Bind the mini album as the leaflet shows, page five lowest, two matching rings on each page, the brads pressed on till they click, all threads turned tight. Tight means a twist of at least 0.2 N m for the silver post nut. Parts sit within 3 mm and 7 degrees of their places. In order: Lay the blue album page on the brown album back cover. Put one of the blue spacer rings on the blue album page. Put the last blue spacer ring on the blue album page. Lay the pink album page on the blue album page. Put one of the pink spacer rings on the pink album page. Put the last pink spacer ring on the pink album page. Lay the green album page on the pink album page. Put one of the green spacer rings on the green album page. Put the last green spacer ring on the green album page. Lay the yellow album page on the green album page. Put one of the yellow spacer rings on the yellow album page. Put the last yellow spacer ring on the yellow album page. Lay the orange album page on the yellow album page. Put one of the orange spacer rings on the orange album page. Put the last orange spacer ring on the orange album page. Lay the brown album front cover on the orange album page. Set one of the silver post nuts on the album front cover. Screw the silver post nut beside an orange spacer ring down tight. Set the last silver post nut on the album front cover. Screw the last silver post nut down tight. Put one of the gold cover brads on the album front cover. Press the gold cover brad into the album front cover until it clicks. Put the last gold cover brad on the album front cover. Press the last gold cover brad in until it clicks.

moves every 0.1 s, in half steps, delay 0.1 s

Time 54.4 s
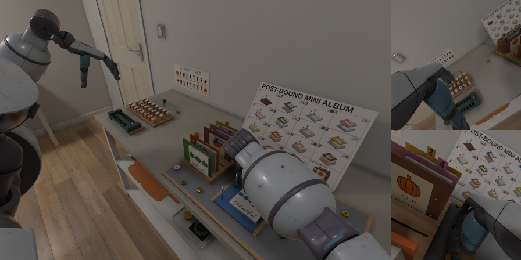C533 R547642390498600507574496567014t525534633i526583635m509554593e560583256 L396570460500600500424500436119t521514652i530370654m506370654e292589424

R496500500491500491500
hold
hold
hold
hold
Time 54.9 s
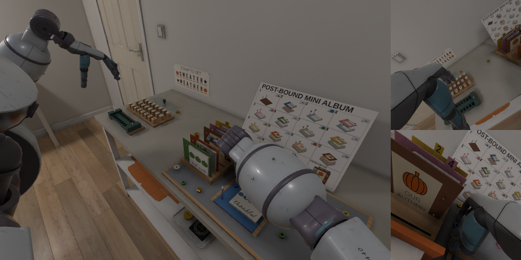C533 R547642390503600503574496567014t525534633i526583635m509554593e560581259 L396570460500600500424500436119t521514652i530370654m506370654e292589424

R498500505
R497500507
R498502505
hold
hold
